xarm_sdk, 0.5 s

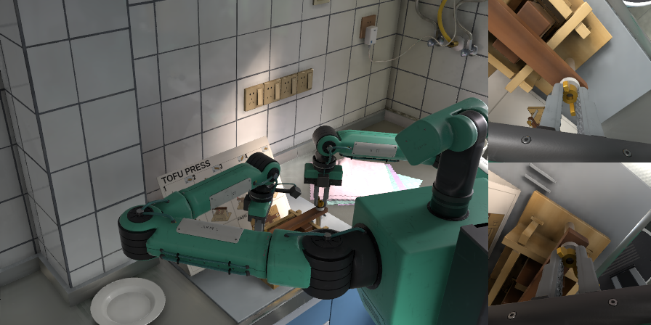R 561 39 147, 0 0 -100, -37 -93 0, 16. L 456 267 147, 1 1 -100, -87 50 0, 16. Base. Camera -687 646 1048, 84 -24 -49, -27 -96 1
right.set_servo_cartesian([560.7, 38.8, 146.7, 180.0, 0.3, -21.9])
right.set_gripper_position(121)
left.set_servo_cartesian([455.8, 266.9, 147.1, 179.9, 0.9, -119.7])
left.set_gripper_position(121)
base.move(0.0, 0.0, 0.0)

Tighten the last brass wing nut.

right.set_servo_cartesian([559.5, 39.4, 146.7, 179.9, 0.3, -28.1])
right.set_gripper_position(361)
left.set_servo_cartesian([454.4, 265.0, 147.0, 179.8, 0.5, -126.6])
left.set_gripper_position(361)
